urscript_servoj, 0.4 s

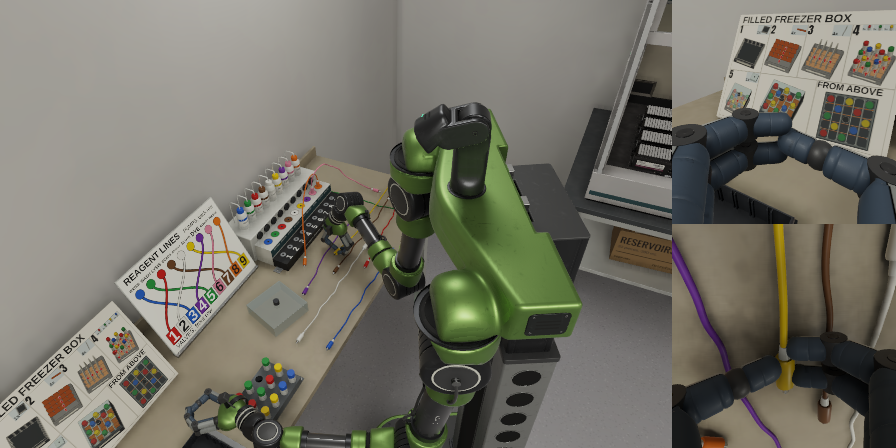R joints 64 4 101 23 -80 150, 311 -584 809, -4 17 -99, -86 50 12, 4, tips 0 -10 125, 12 10 129, -12 11 130. L joints -6 2 91 81 -40 6, 689 91 953, 100 -9 -2, -9 -99 -7, 0, tips 0 5 128, 12 -4 131, -12 -4 131. Torso joints 616. Base. Camera 234 731 2121, 4 -75 -67, -100 1 -7
servoj([1.1159, 0.0704, 1.7608, 0.3974, -1.3900, 2.6255]) # right
rq_move(247) # right
set_thumb([0.000, -0.010, 0.125]) # right
set_index([0.012, 0.010, 0.129]) # right
set_middle([-0.012, 0.011, 0.130]) # right
servoj([-0.0981, 0.0322, 1.5849, 1.4211, -0.6963, 0.0989]) # left
rq_move(255) # left
set_thumb([0.000, 0.005, 0.128]) # left
set_index([0.012, -0.004, 0.131]) # left
set_middle([-0.012, -0.004, 0.131]) # left
set_torso([0.616])
set_base([0.000, 0.000, 0.0000])

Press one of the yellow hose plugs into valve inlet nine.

servoj([1.1146, 0.0857, 1.8292, 0.3921, -1.4671, 2.6601]) # right
rq_move(255) # right
set_thumb([0.000, 0.007, 0.113]) # right
set_index([0.012, -0.006, 0.119]) # right
set_middle([-0.012, -0.007, 0.119]) # right
servoj([-0.0981, 0.0322, 1.5840, 1.4223, -0.6961, 0.0974]) # left
set_thumb([0.000, 0.006, 0.128]) # left
set_index([0.012, -0.003, 0.130]) # left
set_middle([-0.012, -0.003, 0.130]) # left
set_base([0.000, 0.000, 0.0002])
